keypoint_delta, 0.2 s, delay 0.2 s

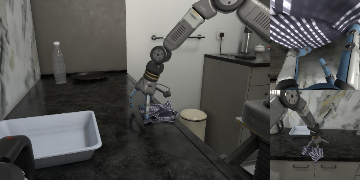R 8 293 768, -38 92 12, -88 -32 -35, 34, tips 0 -23 124, 96 0 108, 0 24 123, -96 0 109. Camera 1134, 0 28 96, 100 1 0

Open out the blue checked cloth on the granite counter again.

R542503514496502498495499480t500497500i498500501m500500499r500500501
